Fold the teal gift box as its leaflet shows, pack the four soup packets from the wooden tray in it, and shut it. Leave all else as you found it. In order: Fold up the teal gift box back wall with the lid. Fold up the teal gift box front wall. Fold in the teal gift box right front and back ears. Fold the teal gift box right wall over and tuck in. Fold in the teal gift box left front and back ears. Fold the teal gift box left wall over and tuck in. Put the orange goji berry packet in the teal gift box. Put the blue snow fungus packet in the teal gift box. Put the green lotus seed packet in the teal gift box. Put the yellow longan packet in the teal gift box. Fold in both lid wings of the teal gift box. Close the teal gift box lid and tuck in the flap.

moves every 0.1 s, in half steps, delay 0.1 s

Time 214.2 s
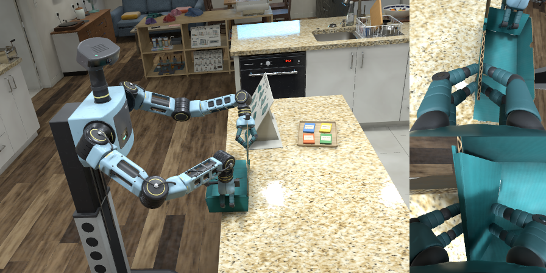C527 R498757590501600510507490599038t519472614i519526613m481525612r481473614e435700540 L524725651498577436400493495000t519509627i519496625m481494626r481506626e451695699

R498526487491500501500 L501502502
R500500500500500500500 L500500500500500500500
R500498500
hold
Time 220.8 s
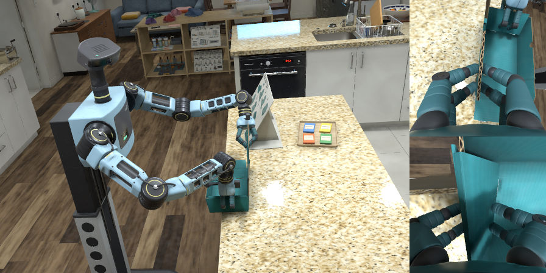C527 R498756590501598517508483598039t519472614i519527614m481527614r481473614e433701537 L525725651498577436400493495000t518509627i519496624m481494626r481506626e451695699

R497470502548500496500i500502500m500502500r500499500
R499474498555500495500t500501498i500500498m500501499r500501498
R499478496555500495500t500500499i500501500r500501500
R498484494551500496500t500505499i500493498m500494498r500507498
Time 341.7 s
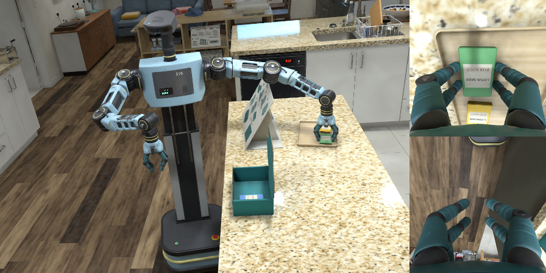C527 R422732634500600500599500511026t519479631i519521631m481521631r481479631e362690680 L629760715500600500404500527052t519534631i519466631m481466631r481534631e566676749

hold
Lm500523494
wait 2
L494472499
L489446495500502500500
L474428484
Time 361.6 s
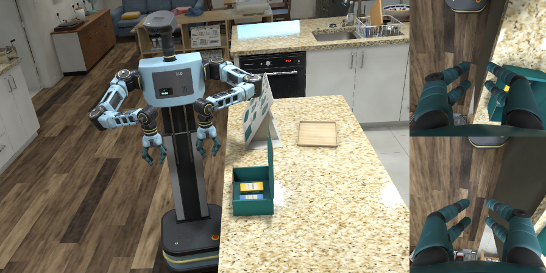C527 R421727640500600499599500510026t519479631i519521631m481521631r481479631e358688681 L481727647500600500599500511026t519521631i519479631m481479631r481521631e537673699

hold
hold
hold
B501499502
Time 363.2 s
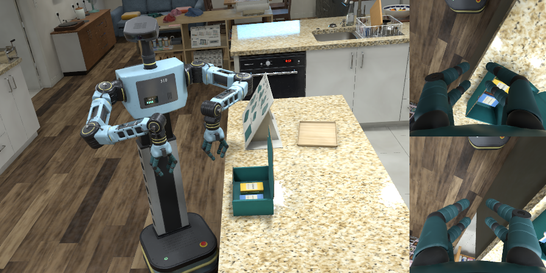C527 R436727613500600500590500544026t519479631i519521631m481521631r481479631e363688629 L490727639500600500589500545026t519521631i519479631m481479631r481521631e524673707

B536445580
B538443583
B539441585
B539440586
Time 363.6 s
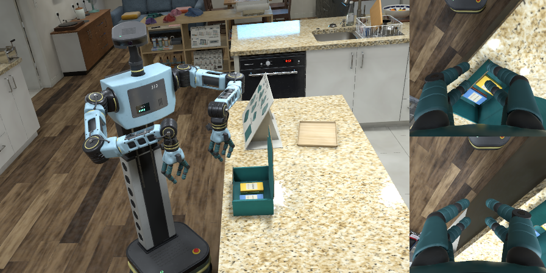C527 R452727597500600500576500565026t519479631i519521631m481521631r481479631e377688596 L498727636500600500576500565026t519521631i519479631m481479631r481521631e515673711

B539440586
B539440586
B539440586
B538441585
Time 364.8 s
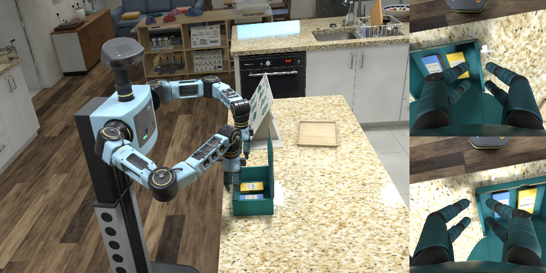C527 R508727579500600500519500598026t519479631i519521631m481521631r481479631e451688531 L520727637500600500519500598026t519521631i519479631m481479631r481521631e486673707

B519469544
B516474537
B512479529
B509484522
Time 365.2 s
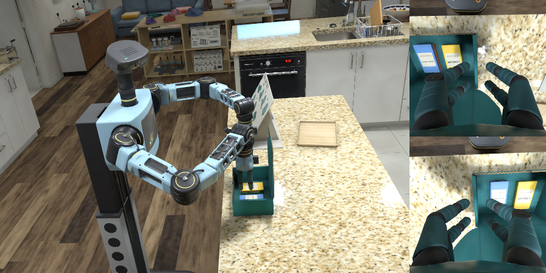C527 R519727579500600500508500600026t519479631i519521631m481521631r481479631e467688526 L523727639500600500508500600026t519521631i519479631m481479631r481521631e482673705

B506490515
B503495507
hold
hold
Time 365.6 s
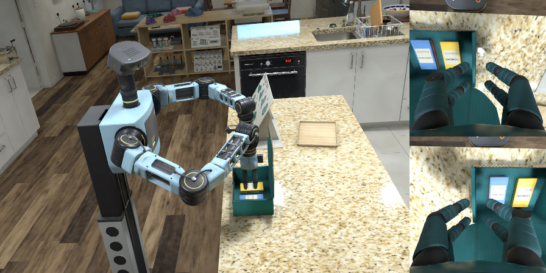C527 R521727580500600500505500600026t519479631i519521631m481521631r481479631e470688525 L524727640500600500505500600026t519521631i519479631m481479631r481521631e481673704

hold
hold
hold
R494486470508474497500 L497484517492528499500
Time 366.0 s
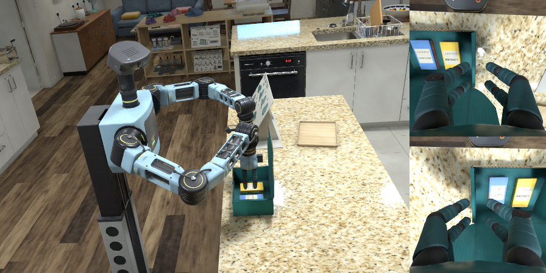C527 R521727580500600500505500600026t519479631i519521631m481521631r481479631e470688525 L524727640500600500505500600026t519521631i519479631m481479631r481521631e481673704

R489470442518446495500 L495470535482556495500
R488460420525428490500 L497458548473576492500
R493458417531422485500 L504456551468580489500
R505460423537426479500 L517458549461578483500
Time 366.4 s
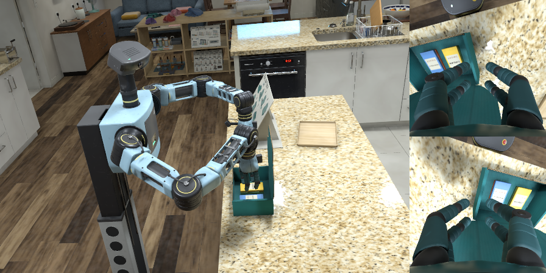C527 R520722570503599512472489595026t519479631i519521631m481521631r481479631e463686514 L524721646501599487539511591026t519521631i519479631m481479631r481521631e476672713

R521462432542430473500 L532464549455574481500
R532466441546434468500 L543466548448570475500
R538468446550436463500 L549468546444568473500
R540470450551438462500 L553470544441566471500
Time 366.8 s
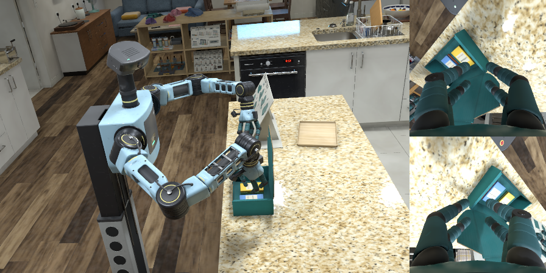C527 R524716561508592539436475573026t519479631i519521631m481521631r481479631e454686505 L530716653502592460573526563026t519521631i519479631m481479631r481521631e469675722

R542470451553440461500 L554472543441566468500
R547478460547440460500 L557478533445566467500e514524478
R554488472541438457500 L560488519452566463500e533518457
R561506494527438452500 L563504500463566455500
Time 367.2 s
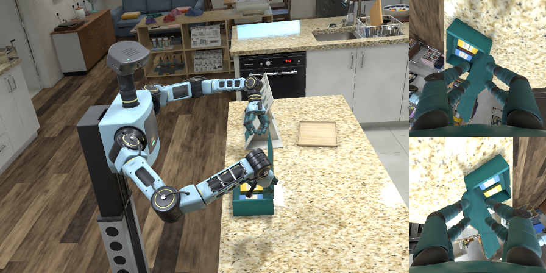C527 R532711554508575565411476539026t519479631i519521631m481521631r481479631e454688506 L539711658496575434594525522026t519521631i519479631m481479631r481521631e470678720

R564516511516440450500 L562518484474562450500
R546518517507458461500 L544518479487544460500
R524510513
R505504507499492488500
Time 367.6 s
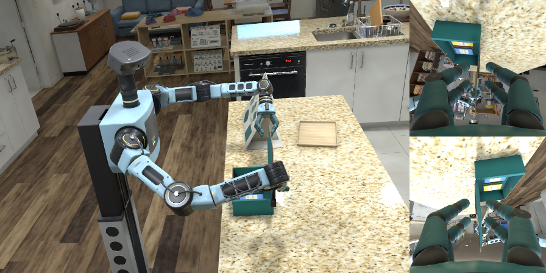C527 R541714556505568573401495512026t519479631i519521631m481521631r481479631e461689513 L548714656492568427600505493026t519521631i519479631m481479631r481521631e477680710

L496498498499502496500
hold
L497500500
hold
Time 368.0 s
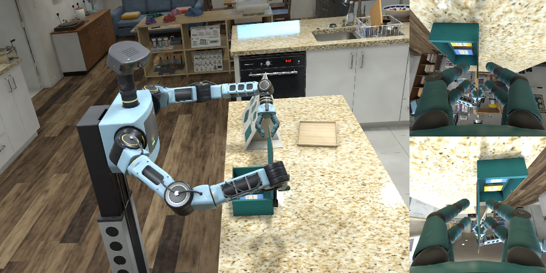C527 R540714556506568573401497511026t519479631i519521631m481521631r481479631e461690513 L548714655492568427600503492026t519521631i519479631m481479631r481521631e477680710

hold
hold
R497496500
L496498501
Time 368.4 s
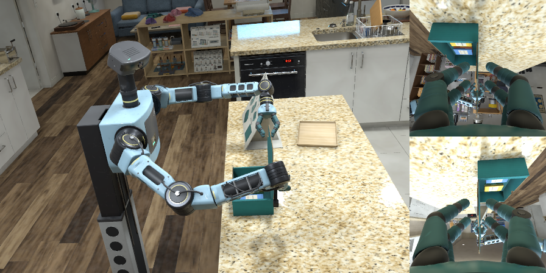C527 R541714556506568573401497511026t519479631i519521631m481521631r481479631e461689513 L548714655492568427600503492026t519521631i519479631m481479631r481521631e477681710

R498498501
hold
hold
R499516520500502500500t500502499i500497499m500496499r500503499 L496516483502498499500t500497499i500504499m500504499r500496499
R500532539t500510497i500486496m500485495r500514495 L493534466t500491497i500513496m500514496r500487496
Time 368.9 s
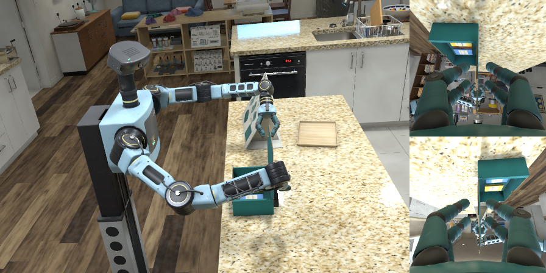C527 R541714557506568573401497511025t519479631i519521631m481521631r481479631e462690514 L548714655492568427600503492025t519520631i519480631m481480631r481521631e477681710

R501546553t500503499i500496499m500495499r500505499 L491546452500496500500t500496499i500505499m500506498r500495499
R502546555500502500500t500510497i500485495m500484495r500516495 L493548451t500491497i500513495m500514495r500487495
R501542550t500497502i500505503m500506503r500495503 L493542456t500503502i500495502m500495502r500505502
R501538543t500501502i500500503m500500503r500499503 L494536460500498500500t500499501i500500502m500500502r500500502
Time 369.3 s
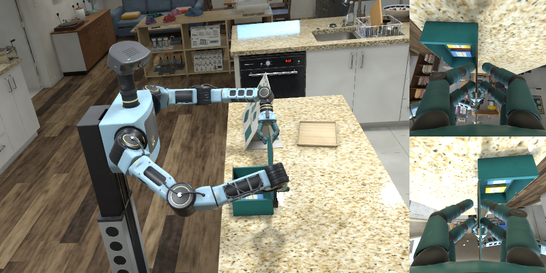C527 R542722565507568573401497512006t519488629i519510628m481509628r481491628e462694516 L548722647493568427600503494007t519513629i519490628m481491628r481510628e477685708

R499526530t500500502i500502503m500506503r500493503 L494524475t500500502i500498503m500498503r500502503
Rt500503501i500498501 L495512486t500497501
Rt500505500i500495500 Lt500496501i500503501m500503501r500497501
Rt500505500i500495500 Lt500496500i500504500m500504500r500496500
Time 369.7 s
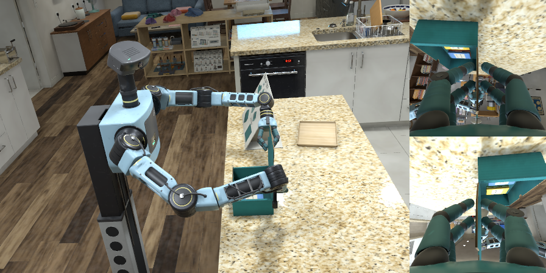C527 R542725569507568573401497512007t519488631i519511631m481514631r481484631e462695518 L547725644494568427600503495008t519512631i519488631m481489631r481512631e477686707

Rt500505500i500495500 Lt500495500i500504500m500505500r500495500
Rt500505500i500495500 L497498500t500494500i500505500m500505500r500495500
Rt500501499i500499499m500498499r500501499 Lt500495500i500505500m500501500r500495500
Rt500511494i500483491m500481492r500518493 Lt500499499i500501499m500502499r500499499
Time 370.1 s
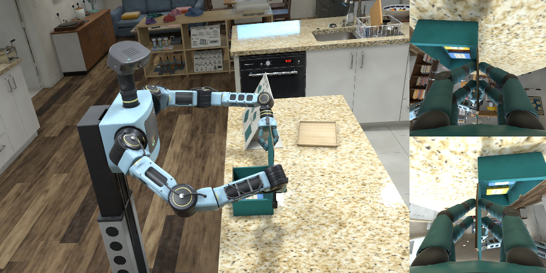C527 R542725569507568573401497512000t519492632i519508632m481515631r481484631e462695518 L547725644494568427600503495000t519507632i519491632m481491632r481508631e477686707

Rt500521486i500468477m500467480r500533481 Lt500489494i500517491m500519490r500483491
Rt500527481i500460467m500461471r500539472 Lt500478486i500532478m500534477r500469478
Rm500467475r500532476 Lt500472480i500540467m500541466r500461467
R494496499500504500500i500462468 L496498501500496500500
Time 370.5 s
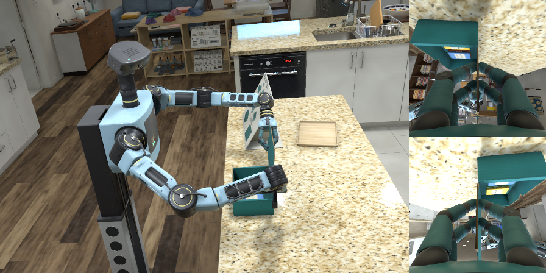C527 R542725569507568573401497512000t519494629i519506630m481506628r481494628e462695518 L547725644494568427600503495000t519506630i519493630m481494631r481506630e477686707

R488498501498528501500e471504469 L487498502503472500500
R479498505498554501500 L477498499503446500500t500474482r500462469
R470496509497574500500 L466498497503426500500e430492595
R460496513497582500500 L459498494502416499500e430484588
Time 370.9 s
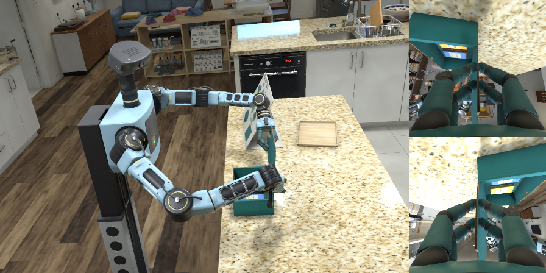C527 R541725569523569568406497535000t519494629i519506630m481506628r481494628e454697511 L546725643510570429598503517000t518506630i519493630m481494631r481506630e470687716

R463498516499584498500 L460498491502414499500
R466498521500584497500 L462500485500412497500
R470500526502584496500 L465500481499414496500
R472500529501582494500 L465502478498414494500
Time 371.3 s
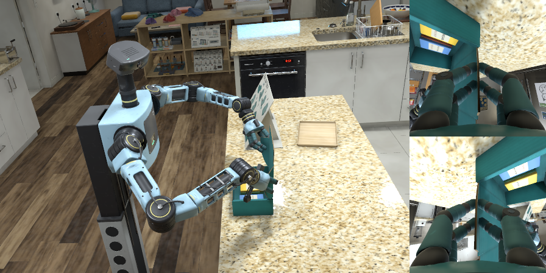C527 R536725571552570549432499574000t518494630i519506630m481506628r481494628e444696503 L541725642543570444579501561000t518506630i519494630m481494631r481506630e462683726

R474502533501582492500 L467504474497414492500
R475502534502584489500 L471504472496412491500
R479504537504584485500 L474506470494412485500
R479506537505584479500 L477508470492414479500
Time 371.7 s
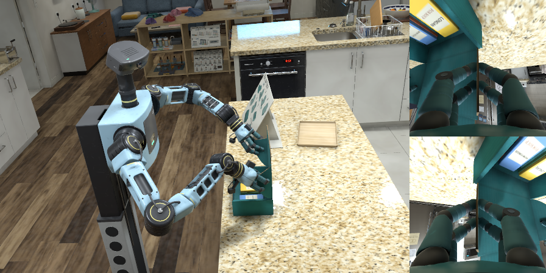C527 R532726575572566520472501596000t519494629i519506630m481506628r481494628e444703508 L536726638568567470542498591000t518506630i519494630m481494630r481506630e463688723

R478512535507578471500 L475512471489418471500
R473518531509568460500 L472518473486426463500
R466530524508550445500 L463530482485446447500e503574434
R457540515503528432500t500525484 L457542491486468432500e481566462
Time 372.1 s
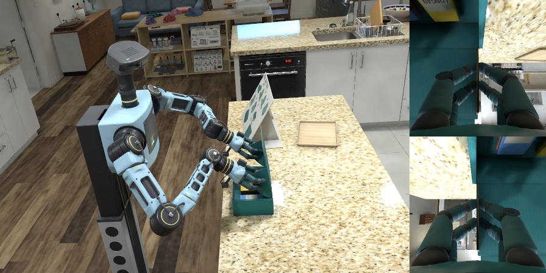C527 R529728579586550491511498599000t519494629i519506630m481506628r481494628e444715519 L532728635586551498502501600000t518506630i519494630m481494631r481506630e467701710

R454550508495506423500 L454552500494492421500
R457554501489490425500 L457554505499508422500t500479487i500531478m500532477r500470478
R468542500488486445500 L469542507504514443500t500493496i500512494m500512494r500489494
R480526502 L479524508504514468500t500501500i500499500m500499500r500501500
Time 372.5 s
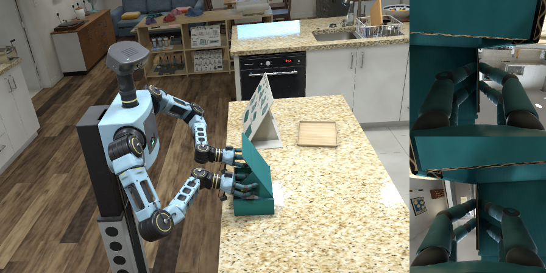C527 R523734580599512489511497599000t518494629i519506630m481506628r481494628e434720518 L527735635599513498501503600000t518506630i519494630m481493631r481506630e462708709

L489510508505510487500t500503500i500497500m500497500r500503500
L489504508t500504500i500495500m500495500r500504500
L464500508t500517500i500482500m500482500r500517500
L431500507t500519500i500484501r500519500
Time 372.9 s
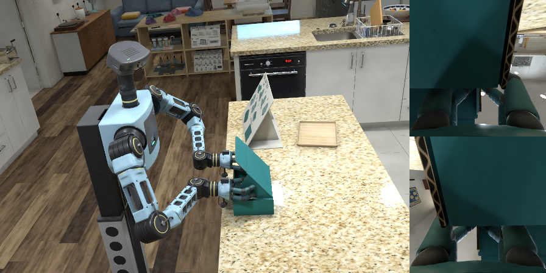C527 R522735580599507491509498600000t518494629i519506630m481506628r481494628e433720518 L524736636600507494506500600010t518514631i519488630m481487631r481512631e460708712

L408500508t500513500m500488500r500513500e476510514
L402500513t500504500e473510517
L420500536t500499500e471494532
R497502500 L448500561500500500500t500504500i500493500m500493500r500506500
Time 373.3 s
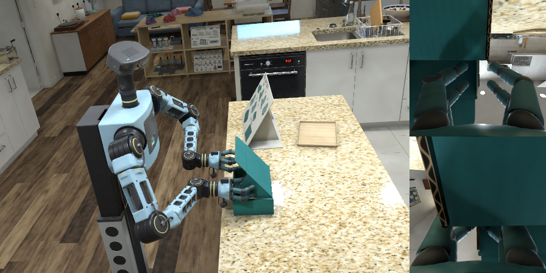C527 R522735580599507492509498600000t518494629i519506630m481506628r481494628e433720518 L510736638600508494506500600034t518526631i519476631m481475631r481525631e456709715

L484488582495504511500
L512474587491506526500
L538454576481508545500
L551436559472508558500t500505500i500495500m500495500r500505500
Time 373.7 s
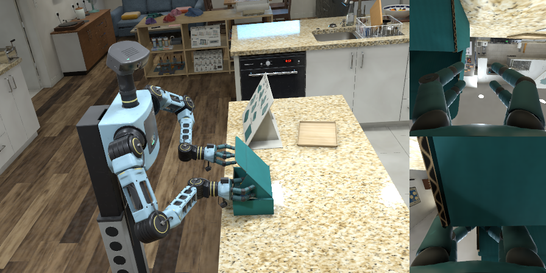C527 R522735580599507492509498600000t518494629i519506630m481506628r481494628e433720518 L510733651598519490509505599045t518530631i519470631m481469631r481531631e449698728

L558416538462506568500
L557402519453498569500i500496500
L551390496445488568500
L540386474443478565500e541442493
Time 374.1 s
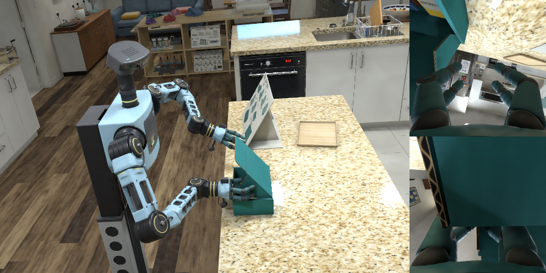C527 R522735580599507492509498600000t518494629i519506630m481506628r481494628e433720518 L520720656585550482502530595053t518535631i519466631m481465631r481534631e446680736

L528388449442468563500e575460467
L517394430444458559500e599474446
L507404409446450555500e615480424
L501418397451444552500
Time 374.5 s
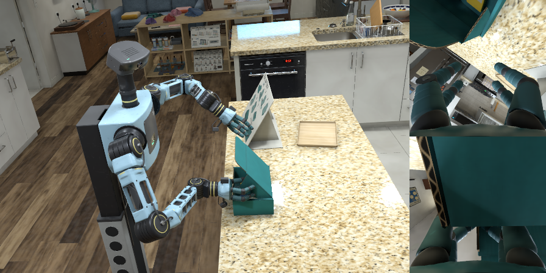C527 R522735580599507491509498600000t518494629i519506630m481506628r481494628e433720518 L524703647568570479468555578054t518535631i519465631m481465631r481535631e460675729

L499438386460438548500
L498456379469434546500
L499476374478428545500
L501490370482426544500
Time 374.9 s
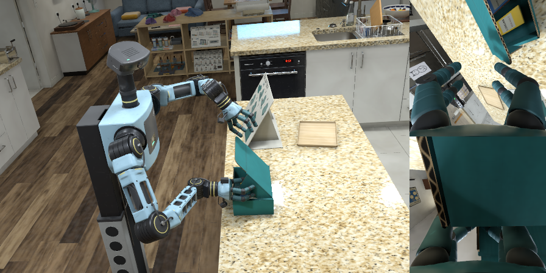C527 R522735580599507491509498600000t518494629i519506630m481506628r481494628e433720518 L524695628554583486430554547054t518535631i519465631m481465631r481535631e480673707

Rr500531475 L502498367485424545500e560478321
L501502372487428541500e539462336
L499502408491448529500e520464386
Le504478443
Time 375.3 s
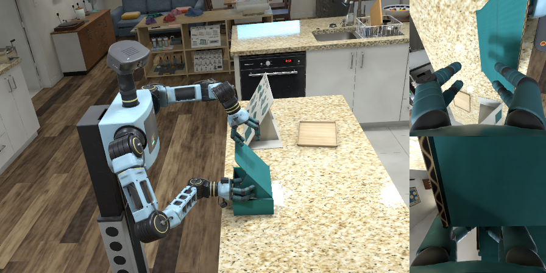C527 R522736580599507492509498600000t518494629i519506630m481507628r481494628e433720518 L525695608536593498407536511054t518535631i519465631m481465631r481535631e488667680

hold
hold
hold
hold
